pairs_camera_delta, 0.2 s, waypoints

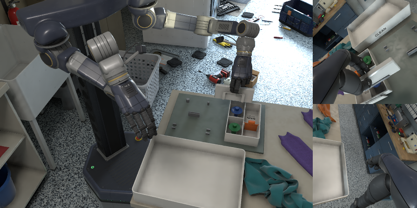R -47 51 879, 6 73 68, 62 51 -59, 96, tips 15 -12 123, 21 106 124, 4 106 125, -13 107 122, -28 104 102. L 322 -65 1238, 6 73 68, 27 -67 69, 9, tips 15 -33 124, 24 -57 125, 6 -57 126, -10 -43 56, -22 -42 51. Base. Camera 970, -6 -73 -68

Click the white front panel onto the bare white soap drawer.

R: position x=+0 y=+0 z=+0 rotation rx=+0.0 ry=+0.1 rz=+0.0 | L: position x=+42 y=-12 z=+18 rotation rx=+0.1 ry=+0.1 rz=-0.2 grip=-9 thumb thumb_x=+2 thumb_y=-20 thumb_z=-8 index index_x=-2 index_y=+9 index_z=-4 middle middle_x=-1 middle_y=+11 middle_z=-5 ring ring_x=+0 ring_y=+1 ring_z=+0 little little_x=+1 little_y=+1 little_z=+1 | base forward=+0 left=+0 turn_left=+0.0
